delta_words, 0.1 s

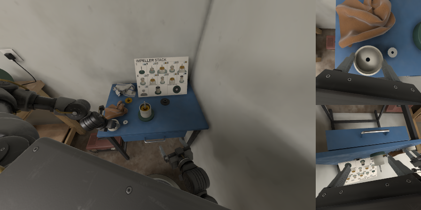R 73 587 210, -34 47 82, -92 0 -38, 110. L -300 626 353, 6 91 42, 99 0 -13, 75. Base. Head 18 50. Camera 1457, 0 77 64, 100 0 0

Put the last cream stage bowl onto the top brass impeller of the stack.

R right 0 L right 11 up 26 away 5 tipaway 0 close 6 B500500500
